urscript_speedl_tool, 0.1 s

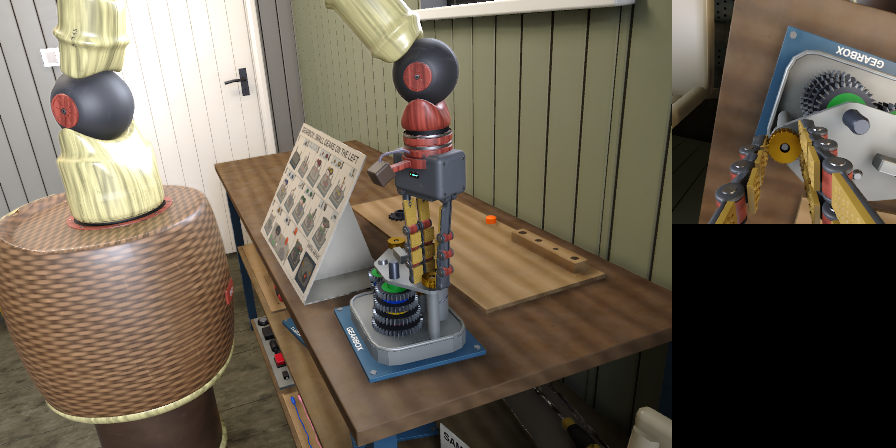R 105 349 683, 0 100 0, -57 0 82, 27. Base. Camera 494, -4 36 93, 100 10 0

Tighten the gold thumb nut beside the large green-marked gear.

speedl(in_tool([0.000, 0.000, 0.000, 0.02, -0.02, 2.00]), a=5)
rq_move(221)
set_base([0.000, 0.000, 0.00])
